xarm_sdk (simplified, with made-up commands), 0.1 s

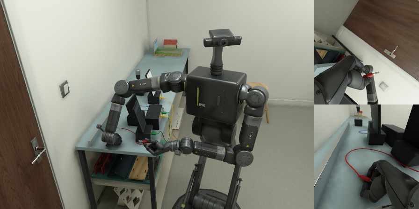R 203 -628 -3, -5 -52 -85, -99 11 0, 12, tips 18 28 106, 18 66 108, 6 44 74, -10 40 66, -21 39 60. L 304 -270 197, 15 -86 48, -38 40 83, 0, tips 14 -36 124, 16 -58 126, 7 -45 63, -10 -43 56, -22 -42 50. Base. Camera 1290 435 1078, -75 -47 -47, -51 86 -5
right.set_servo_cartesian([202.9, -628.3, -3.1, -179.7, -31.6, -96.4])
right.set_gripper_position(105)
right.move_thumb(17.8, 27.9, 106.1)
right.move_index(17.7, 66.1, 107.7)
right.move_middle(6.4, 43.5, 73.8)
right.move_ring(-10.0, 40.4, 66.1)
right.move_little(-21.0, 38.9, 59.7)
left.set_servo_cartesian([303.8, -269.7, 197.5, 59.8, -15.8, 18.7])
left.set_gripper_position(0)
left.move_thumb(13.9, -36.5, 123.8)
left.move_index(15.8, -57.6, 125.8)
left.move_middle(6.8, -45.0, 62.9)
left.move_ring(-10.3, -42.7, 55.9)
left.move_little(-22.0, -42.1, 50.4)
base.move(0.0, 0.0, 0.0)

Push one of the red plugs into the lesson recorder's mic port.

right.set_servo_cartesian([203.0, -628.6, -3.6, -179.7, -31.7, -96.4])
right.set_gripper_position(64)
right.move_thumb(17.8, 32.9, 106.1)
right.move_index(17.7, 61.1, 107.7)
right.move_middle(6.4, 43.3, 73.1)
right.move_ring(-10.0, 40.4, 66.5)
right.move_little(-21.2, 39.4, 59.3)
left.set_servo_cartesian([304.1, -270.2, 197.4, 59.9, -15.8, 18.7])
left.move_thumb(18.5, -63.8, 111.6)
left.move_index(21.6, -28.3, 110.9)
left.move_middle(6.7, -45.0, 62.9)
left.move_ring(-10.5, -42.9, 55.8)
left.move_little(-21.6, -42.1, 50.3)
base.move(0.2, 0.1, 0.0)
